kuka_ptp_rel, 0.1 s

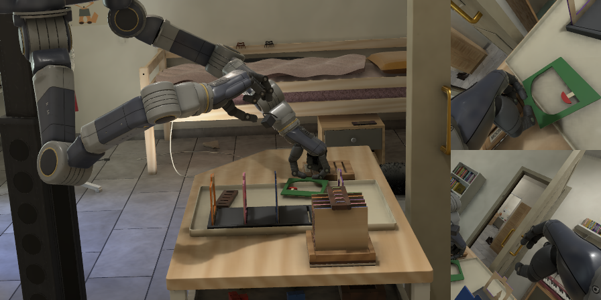R joints 50 37 -33 85 96 -68 -60, 575 -211 1112, 49 59 -64, 41 49 77, 36, tips 15 21 124, 23 72 125, 6 72 125, -10 41 66, -22 39 60. L joints 23 61 -90 67 33 -58 60, 612 85 856, -4 -1 -100, -100 -2 4, 5, tips 18 -32 107, 18 -60 109, 7 -44 65, -10 -41 58, -21 -40 53. Torso joints 641. Base. Camera 1021 -1679 1446, -32 91 -27, 95 32 -6

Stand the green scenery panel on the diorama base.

L: GRIP(0.0)
L: SET_ring({ring_x -0.9, ring_y -0.7, ring_z -0.5})
